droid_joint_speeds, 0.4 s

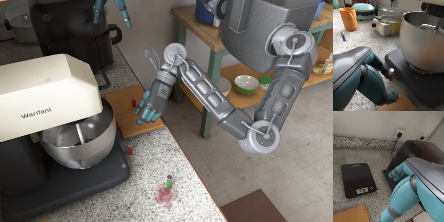R joints 130 17 -101 81 -90 98 -76, 575 -54 303, 10 13 -99, 72 -69 -1, 96, tips 15 -12 123, 21 106 124, 4 106 125, -13 107 122. L joints 53 32 -45 115 12 -115 121, 590 188 93, 56 -21 -80, -32 -95 2, 19, tips 15 -23 124, 15 -71 125, 6 -44 74, -10 -41 66. Torso joints 584. Camera 755 766 669, -30 -67 -68, -91 41 0

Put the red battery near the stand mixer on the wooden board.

[0.00, 0.01, 0.00, 0.01, 0.00, 0.00, 0.00, 0.00, 0.000, 0.000, 0.000, 0.000, 0.000, 0.000, 0.000, 0.000, 0.000, 0.000, 0.000, 0.000, 1.07, 0.41, -1.26, -0.15, 1.00, 0.00, 1.23, 0.80, 0.000, 0.000, 0.000, 0.000, 0.000, 0.000, 0.000, 0.000, 0.000, 0.000, 0.000, 0.000, 0.002]
